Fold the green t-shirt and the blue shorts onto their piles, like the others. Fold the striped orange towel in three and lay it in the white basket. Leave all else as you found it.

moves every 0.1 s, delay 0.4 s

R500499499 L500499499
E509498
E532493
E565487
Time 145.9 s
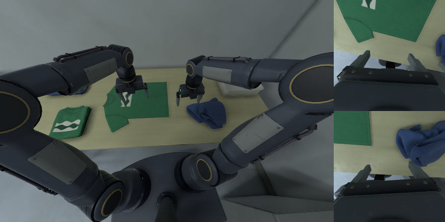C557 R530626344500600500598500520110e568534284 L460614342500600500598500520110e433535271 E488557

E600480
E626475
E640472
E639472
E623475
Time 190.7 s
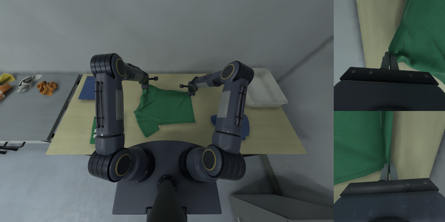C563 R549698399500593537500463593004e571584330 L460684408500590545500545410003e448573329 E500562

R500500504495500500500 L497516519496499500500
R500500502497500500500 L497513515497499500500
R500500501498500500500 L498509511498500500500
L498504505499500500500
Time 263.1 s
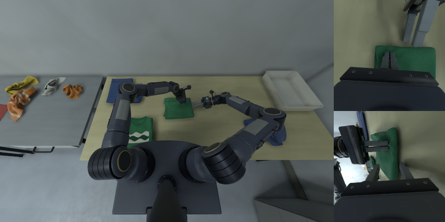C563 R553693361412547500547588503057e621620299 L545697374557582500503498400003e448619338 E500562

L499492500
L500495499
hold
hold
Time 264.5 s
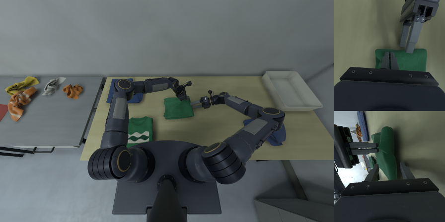C563 R550693361412547500547588504062e620620300 L544688374557582500503498400003e445613338 E500562

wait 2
R497499499
R493499499e499505501
R489499499
R486500499
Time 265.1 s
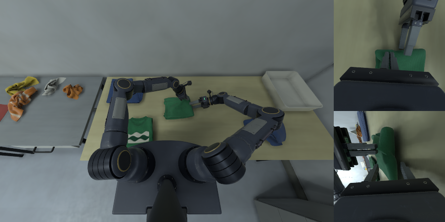C563 R549693362412547500547588504062e620620300 L544687374557582500503498400003e445613338 E500562

R485499499 L499498499
R485499499
R485499499
R486499499
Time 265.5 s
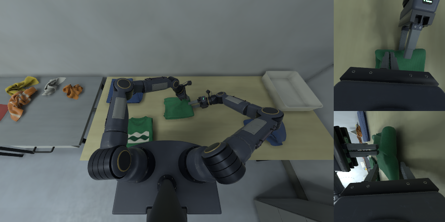C563 R545693362412547500547588504062e620621301 L544687374557582500503498400003e445613338 E500562

R488499499
R492499499500500500500
R495499499
hold
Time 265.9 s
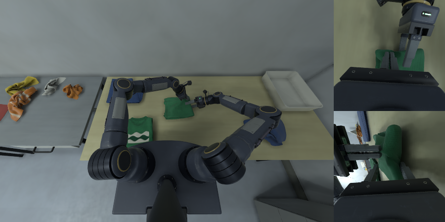C563 R539693362412547500547588504062e618621303 L544687374557582500503498400003e445613338 E500562

hold
hold
L499504501
L499508502
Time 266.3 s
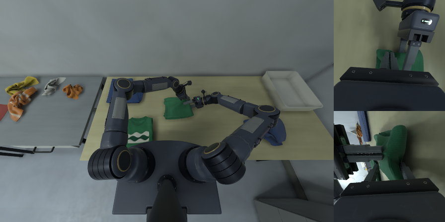C563 R537693362412547500547588504062e618621303 L544687374557582500503498400003e445613338 E500562

L499510502
L499509502
L499505501
hold
hold
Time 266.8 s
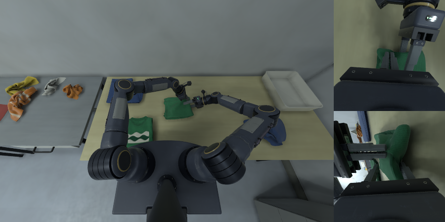C563 R537693362412547500547588504062e618621303 L544690375557582500503498400003e446615338 E500562

hold
L499500500500500500521
L499499501
L500499501
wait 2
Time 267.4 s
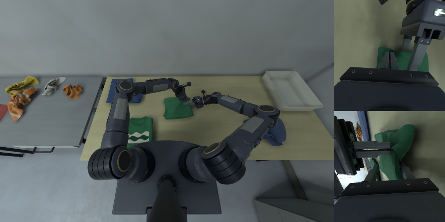C563 R537693362412547500547588504062e618621303 L544692375557582500503498400003e446616338 E500562

hold
hold
hold
L496492500
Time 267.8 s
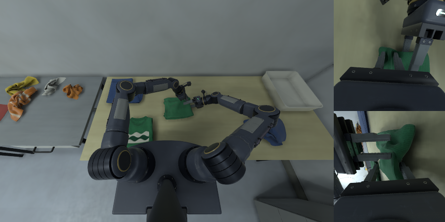C563 R537693362412547500547588504062e618621303 L544692376557582500503498400024e447616338 E500562

L493484501
L486475501
L481471500501500500508
L475471499501499502500
L472473499500497505517e480476496
L469475498500496507500
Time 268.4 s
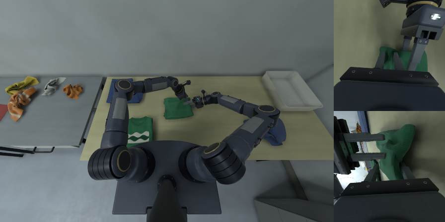C563 R537693362412547500547588504062e618621303 L541686376557582500504498400024e443612338 E500562

L467479497500495508508
L465481496500495508500
L465482495500496507507
L464483495500496506500
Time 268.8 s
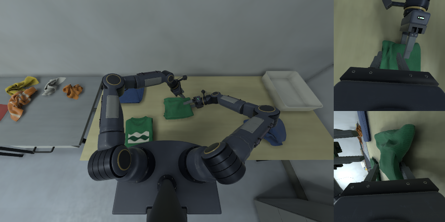C563 R537693362412547500547588504062e618621303 L530675376552585503507499400041e435601336 E500562

L465483496500496506507
L464483495500496506500
L466484495500497506503
L472487496500498504500e485488490
